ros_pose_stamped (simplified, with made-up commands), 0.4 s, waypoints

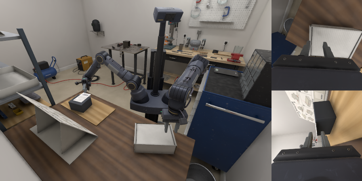R 160 -614 86, 95 30 -7, -7 -2 -100, 26. L 553 37 137, 4 0 -100, 5 -100 0, 40. Base. Camera 986 -113 640, -84 -7 -53, -9 100 1
right_pose: {position: {x: 0.1604, y: -0.6139, z: 0.0857}, orientation: {x: -0.590, y: 0.433, z: -0.402, w: 0.551}}
right_gripper: {position: 0.0260}
left_pose: {position: {x: 0.5527, y: 0.0368, z: 0.1371}, orientation: {x: -0.999, y: -0.026, z: -0.019, w: 0.001}}
left_gripper: {position: 0.0398}
base: {forward: 0.0000, left: 0.0000, turn_left: 0.000}

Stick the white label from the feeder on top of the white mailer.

right_pose: {position: {x: 0.1936, y: -0.6000, z: 0.0850}, orientation: {x: -0.590, y: 0.433, z: -0.402, w: 0.551}}
left_pose: {position: {x: 0.5529, y: 0.0371, z: 0.1369}, orientation: {x: -0.999, y: -0.026, z: -0.019, w: 0.000}}
base: {forward: 0.0001, left: 0.0001, turn_left: 0.000}
